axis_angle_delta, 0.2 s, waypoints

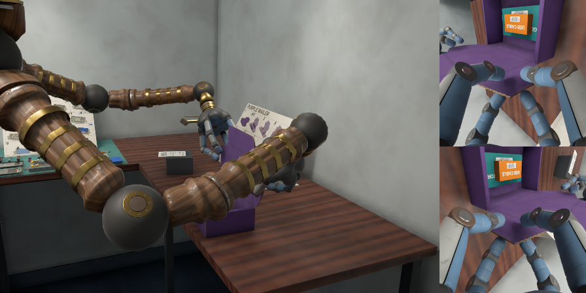R 700 -378 172, 20 74 -64, 80 25 54, 40, tips 0 -30 179, 29 0 179, 0 30 179, -29 0 179. L 778 -89 170, -20 -74 -64, -56 62 -54, 40, tips 0 30 179, 30 0 179, 0 -30 179, -30 0 179. Base. Camera -3 -1166 538, 56 79 -25, 82 -58 1

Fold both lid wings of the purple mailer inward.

right position: 0.1 0.1 0.0; gripper: 4.0; thumb: 0.0 0.0 0.0; index: 0.0 0.0 0.0; middle: 0.0 0.0 0.0; ring: 0.0 0.0 0.0
left position: 0.0 0.0 0.1; gripper: 4.0; thumb: 0.0 0.0 -0.1; index: 0.0 0.0 -0.1; middle: 0.0 0.0 -0.1; ring: 0.1 0.0 -0.1
base: 0.0 0.0 0.0
